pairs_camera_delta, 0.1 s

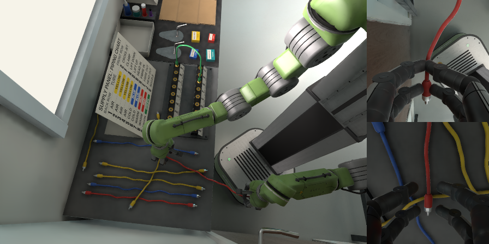R -81 136 947, 2 41 91, -44 82 -36, 23, tips 19 -20 147, 18 19 147, -18 18 147, -18 -18 147. L 265 298 891, -7 39 92, 10 -92 39, 0, tips 18 1 145, 18 -7 147, -18 -12 146, -18 9 145. Base. Camera 1776, 3 -39 -92

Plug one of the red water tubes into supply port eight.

R: position x=+0 y=-1 z=-1 grip=+1 thumb thumb_x=+0 thumb_y=+0 thumb_z=+0 index index_x=+0 index_y=+0 index_z=+0 middle middle_x=+0 middle_y=+1 middle_z=+0 ring ring_x=+0 ring_y=-1 ring_z=+0 | L: position x=+0 y=+0 z=+0 thumb thumb_x=+0 thumb_y=-32 thumb_z=-24 index index_x=+0 index_y=+47 index_z=-41 middle middle_x=+0 middle_y=+45 middle_z=-35 ring ring_x=+0 ring_y=-44 ring_z=-34
